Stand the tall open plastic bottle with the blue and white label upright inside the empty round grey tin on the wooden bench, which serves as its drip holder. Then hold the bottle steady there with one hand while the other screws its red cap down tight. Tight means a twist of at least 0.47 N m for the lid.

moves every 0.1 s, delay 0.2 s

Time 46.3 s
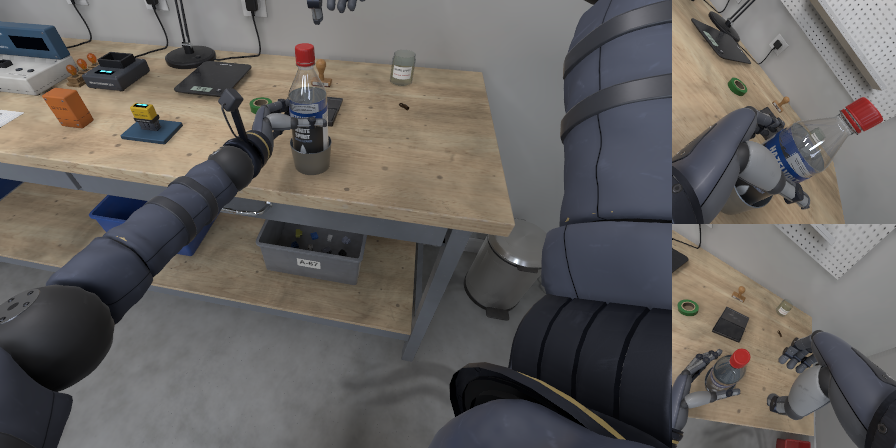C548 R492533386499600501540499592046t515516624i521577626m504577625r488578622l472580610e554507330 L481582400585507553553493416096t515511623i521398625m504396625r488396622l472397603e430571278

L476498486
L470497482
L466497480
L466497479500500500500
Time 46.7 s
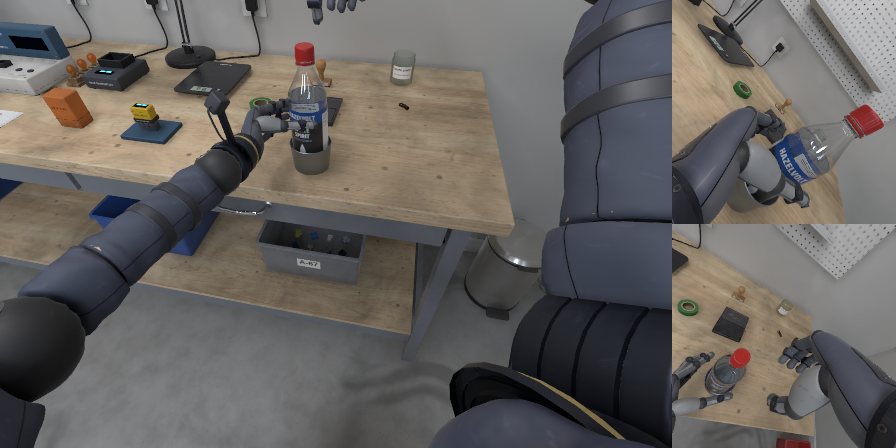C548 R492533386499600501540499592046t515516624i521577626m504577625r488578622l472580610e554507330 L475582396584507553554493416096t515510624i521399626m504396625r488395622l472396603e421573275

L470498481
L477498486
L487499492
hold
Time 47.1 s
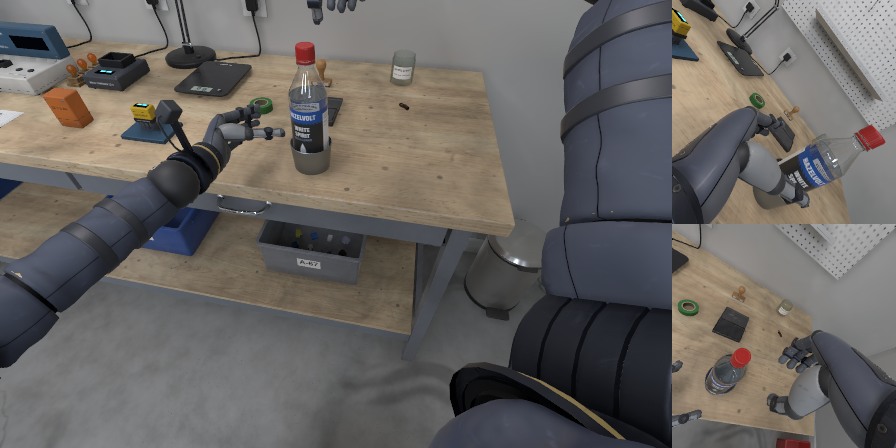C548 R492533386499600501540499592046t515516624i521577626m504577625r488578622l472580610e554507330 L461581387584507554554493416096t515511624i521399626m504396625r488395622l472396603e405574267

hold
hold
hold
L500499500
